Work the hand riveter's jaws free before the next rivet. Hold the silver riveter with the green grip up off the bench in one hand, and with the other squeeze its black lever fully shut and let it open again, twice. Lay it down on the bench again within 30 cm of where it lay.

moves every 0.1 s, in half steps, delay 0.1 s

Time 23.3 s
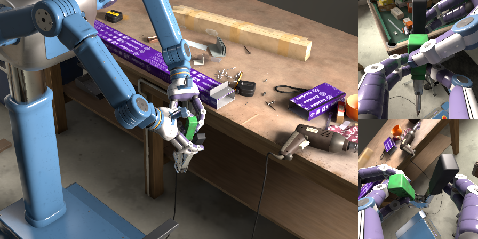C535 R515753591567560543519543412082t500449648i512548648m488549648e421668610 L513757602517564425403495474019t500519645i512482646m488483646e465650675

R494490517496498499500t500516498i500486499m500483498
R493490515497500497500t500517497i500484498m500482497
R493492513497500497500t500518497i500483498m500480497
R493492511496498499500t500519497i500483497m500479497
R494492509496498499500t500521496i500482497m500478497
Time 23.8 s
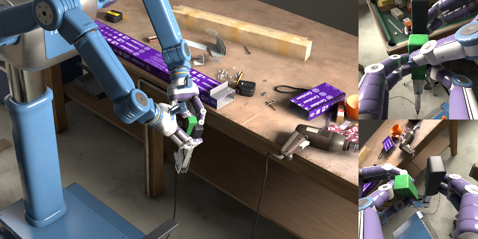C535 R515751593567561541520539410064t500457646i512537647m488539646e421665612 L513757602517564425403495474019t500519645i512482646m488483646e465650675

R494492509t500522495i500483497m500479496 L493498505
R494494509498500498500t500523495i500485497m500480496
Rt500523495i500486497m500481496
hold
hold
R496498501506500501500t500511498i500493499m500490498
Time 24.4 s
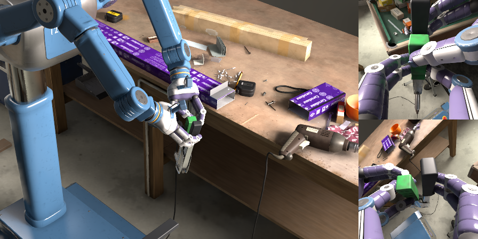C535 R515751593568561541520538410056t500460645i512532646m488534646e421664613 L513757602517564425403495475019t500519645i512482646m488483646e465650675

R495504495510500502500t500499500i500500501m500500501
R497510485512500503500t500498500i500502500m500502500
R498512481514502503500t500498500i500504500m500504500
R497512485514502503500t500498500i500509499m500508499
R494510490510502502500t500489501i500521499m500520499
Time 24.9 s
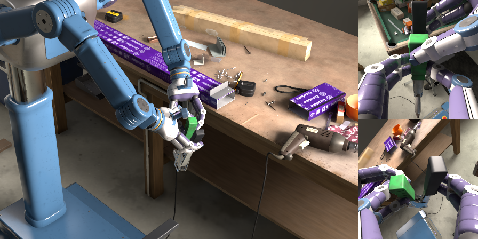C535 R516754589566559546518547414080t500446645i512542647m488543647e421672607 L513758602517564425403495474019t500519645i512482646m488483646e465650675

Rt500479499i500534497m500533497
R493498505502500498500t500483500i500530497m500530497
Rt500495502i500520497m500520497
Rt500499501i500502500m500503500
Rt500501501i500493503m500494503
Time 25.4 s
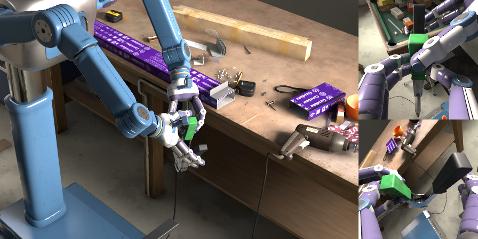C535 R516755588566558548517550415126t500424645i512583643m488582643e421674605 L513757602517564425403495474019t500519645i512482646m488483646e465650675

Rt500506501i500485503m500487503
R494494507498500500500t500513500i500484501m500484501
R494494509496500499500m500487500
R495492511t500508500i500489500m500489500
R495492511497498497500t500496500i500497500m500488500
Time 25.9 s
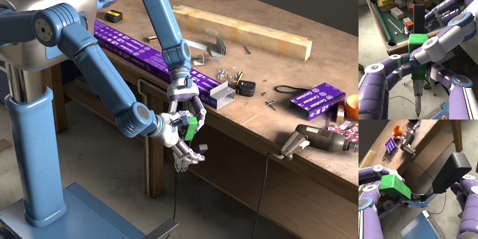C535 R516755588566559547517549414111t500435645i512564646m488563646e421673606 L513758602517564425403495474019t500519645i512482646m488483646e465650675

R493490511497498497500i500498501m500499501
R493488515497498497500t500505503i500493502m500495502
R492488517496500499500t500517503i500486502m500487502
R492490519496500499500t500523503i500480502m500480502
R494488519497498497500t500518502i500480502m500481501
